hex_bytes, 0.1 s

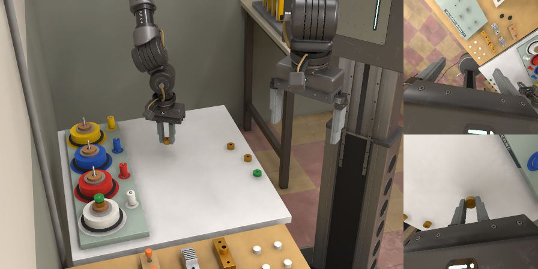R -131 983 1493, 0 100 0, -96 0 28, 22. L 173 573 903, 0 100 0, -80 0 60, 110. Base. Camera 1041, -1 54 84, 100 3 0

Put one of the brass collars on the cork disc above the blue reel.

8938F078D800800800DFE800800800800800800000800800800
